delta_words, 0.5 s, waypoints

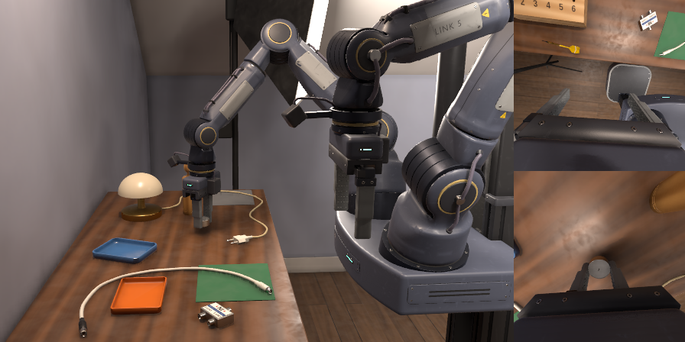R -135 461 1332, 0 100 0, 43 0 90, 36. L 134 250 747, 0 100 0, -9 0 100, 110. Base. Camera 490, 0 24 97, 100 0 0

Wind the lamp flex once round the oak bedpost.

R left 25 down 15 near 20 tipaway 0 close 36 L right 0 tipaway 0 B500500500
